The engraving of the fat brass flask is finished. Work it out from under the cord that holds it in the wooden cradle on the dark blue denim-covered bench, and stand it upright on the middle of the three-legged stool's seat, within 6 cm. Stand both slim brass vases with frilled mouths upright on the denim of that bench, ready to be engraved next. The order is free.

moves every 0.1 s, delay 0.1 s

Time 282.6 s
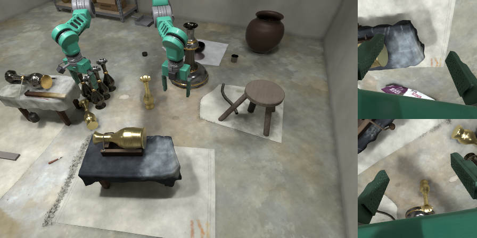C548 R380656453500600500408500540104e369598547 L493652431500600500592500461104e476601523

hold
B504501497
B515504488
B529508476
B542512466
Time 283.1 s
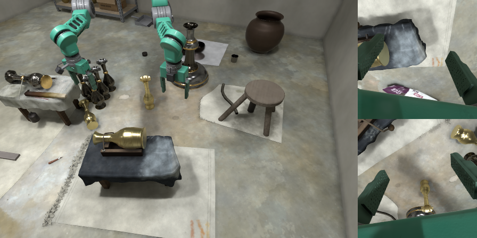C548 R378657452500600500409500542104e368598545 L490652427500600500591500459104e475601519

B551514459
B555515455
B555515455
B551513458
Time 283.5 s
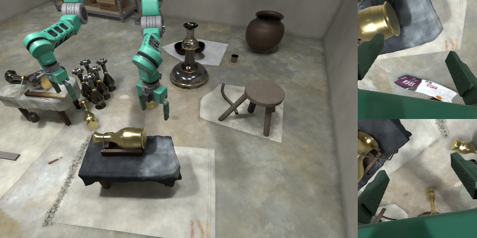C548 R359656432500600499415500553104e363598530 L467651393500600500585500447104e466601491

B545511463
B533509473
B519506484
hold
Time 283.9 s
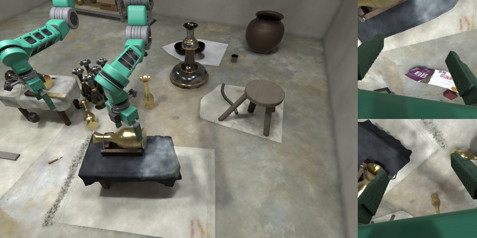C548 R342656420500600499421500561104e356598516 L446651370500600500579500439104e454601467

hold
hold
hold
hold
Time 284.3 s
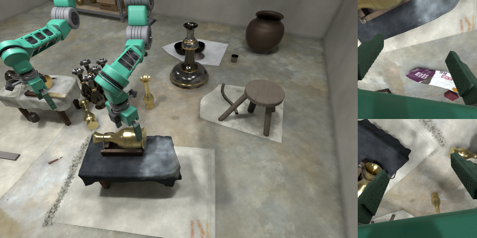C548 R343657422500600500421500561104e355598515 L447652372500600500579500439104e453601465

hold
hold
hold
hold
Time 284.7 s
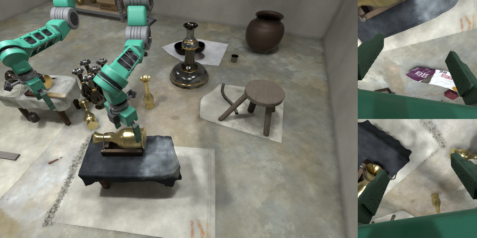C548 R343656421500600500421500561104e355598515 L446652371500600500579500439104e453601465

hold
hold
R500504500e500504500 L500504500e500504500
R500512501e500512500 L500512501e500512500
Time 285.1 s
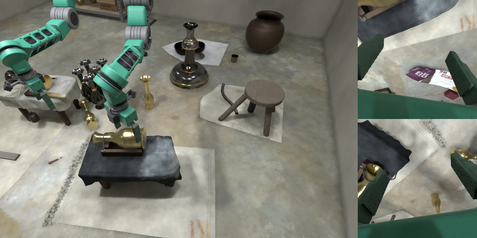C548 R342656421500600500421500562104e355598515 L446652371500600500579500439104e453601465

R500520501e500519500 L500520501e500519500
R500522500e500522500 L500522500e500522500
R500518500e500520500 L500519500e500520500
R500511500e500513500 L500511500e500513500
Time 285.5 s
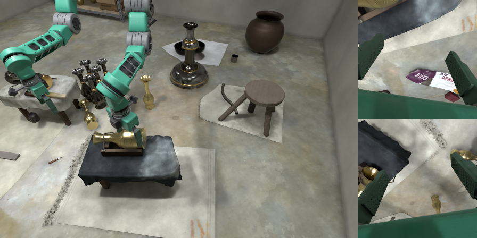C548 R342664421500600500421500562104e355604515 L446660371500600500579500439104e453608465

hold
hold
hold
hold
L500501500500501500460
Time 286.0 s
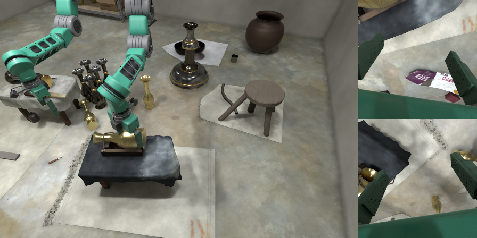C548 R342666421500600500421500562104e355608515 L446661371500600500579500439104e453611465

L499501501500504500460
L498501502500507500460
L495501503500513500500
L493502505500519500500
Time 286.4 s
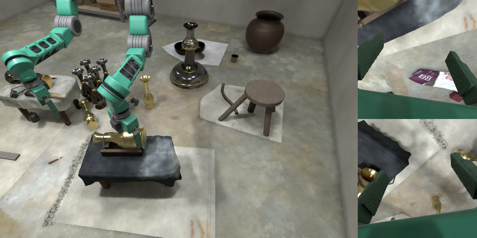C548 R342666421500600500421500562104e355608515 L446662372500600500574500433104e453611465

L492503507500525500460
L490503508500530500465
L489504509500532500500
L489503508500532500500
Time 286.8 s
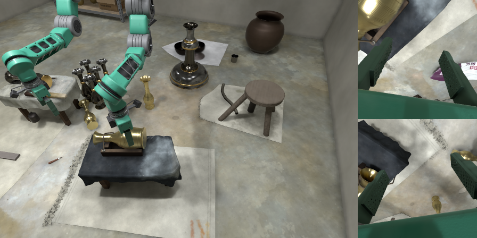C548 R342666421500600500421500562104e355608515 L442663375500600500545500411073e452611468

L489504509500532500500
L489503508500533500500
L490504509500533500500
L490503509500532500500
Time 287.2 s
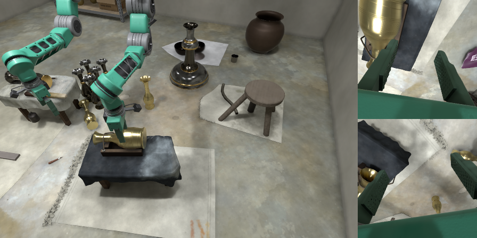C548 R342666421500600500421500562104e355608515 L438664378500600500500500400060e452611471

L489504509500532500500
L489504508500532500500
L489504509500533500500
L489503509500533500500
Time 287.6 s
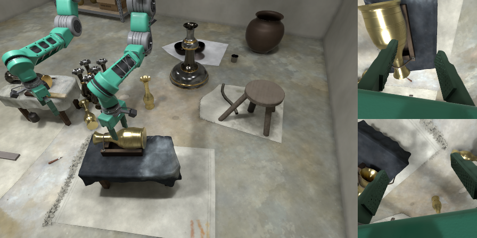C548 R342666421500600500421500562104e355608515 L433666382500600500455500411060e452611474

L489503509501532500500
L489504509501532500500
R500500499 L490504508500532500500
L490503508500533500500
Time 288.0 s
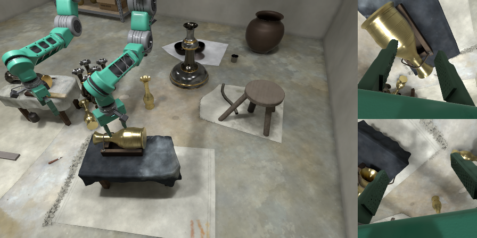C548 R342666421500600500421500562104e355608515 L429667386500600500420500440060e452611477

L489503509500533500500
L489504509500532501500
L489504509500532501500
L489503508500533500500
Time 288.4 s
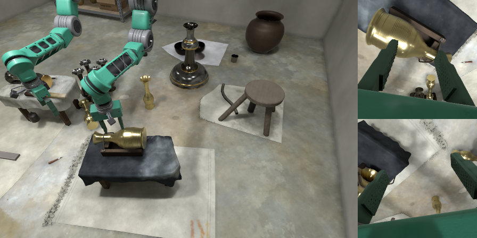C548 R342666421500600500421500561104e355607515 L425669390500600500402500482060e452611480

L489503509500533500500
R500500500 L489504509500532500500
L489504509500532500500
L490504509500532500500
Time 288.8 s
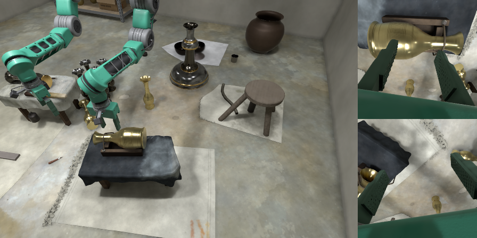C548 R342666421500600500421500562104e355607515 L420670393500600500404500529060e453610482

L490503508500533500500
L489503508500532500500
L489504509500532500500
L489504509500533500500
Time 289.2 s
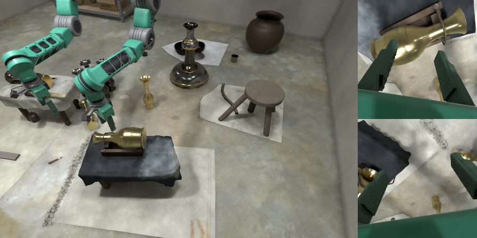C548 R343666421500600500421500562104e355608515 L416671397500600500427501568060e453610484

L489503509500533500500
L489504509501532500500
L490505509501532500500
L490507508500531501500
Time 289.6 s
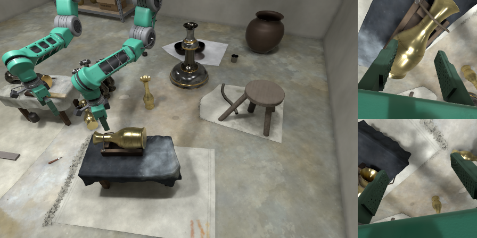C548 R343666421500600500421500562104e355608515 L412673401501600500466500594060e454609485

L491513507500526501500
L493521506500520500500
L496524503500512500500
L499521501
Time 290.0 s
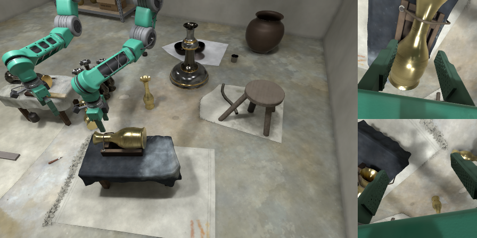C548 R343666421500600500421500562104e355608515 L408679403500600500500500600060e454610486

L500513500
hold
hold
hold
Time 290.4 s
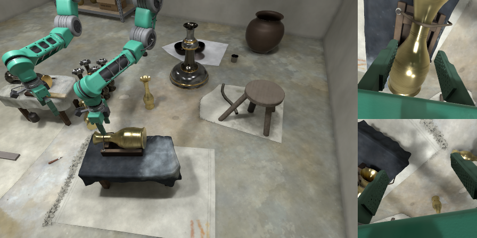C548 R343666421500600500421500562104e355608515 L408684404500600500501500600060e454611486

L499508500
L498518500
L497529502500501500500
L496534502
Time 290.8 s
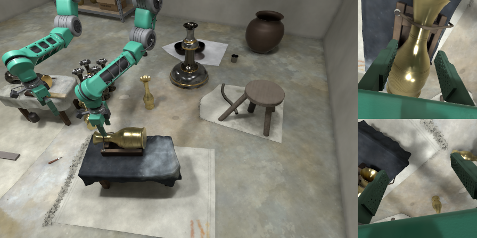C548 R343666421500600500421500562104e355608515 L408689404500600500501500600060e454611485

L497536502
L498532501
L499526500
L500521500
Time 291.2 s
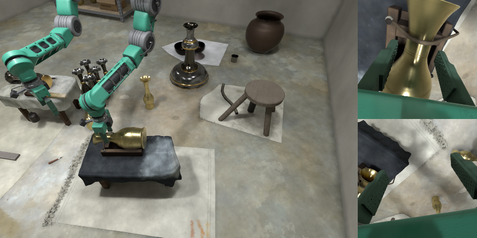C548 R342666421500600500421500562104e355608515 L407703404500600500502500600060e453613483

L500516500
L500513500
L500507500
L500503500
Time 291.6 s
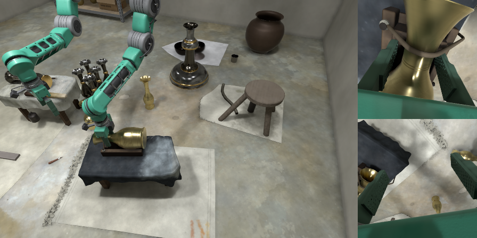C548 R342666421500600500421500562104e355608515 L407709404500600500502500600060e452614481

hold
L500500500500500500460
L500500500500500500460
L500500500500500500460
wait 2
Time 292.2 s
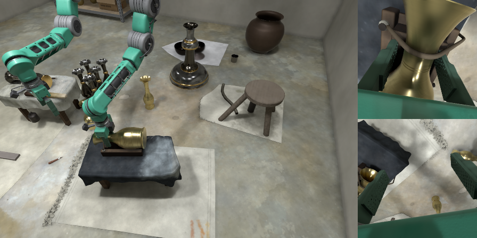C548 R342666421500600500421500562104e355608515 L407709404500600500502500600060e452614481

L500500500500500500460
L500500500500500500460
L500500500500500500460
L500500500500500500490
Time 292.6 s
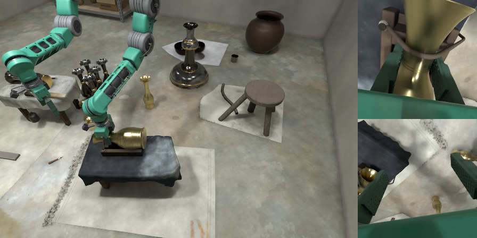C548 R342666421500600500421500562104e355608515 L407709404500600500502500600042e452614481

L500500500500500500490
L500500500500500500490
hold
hold
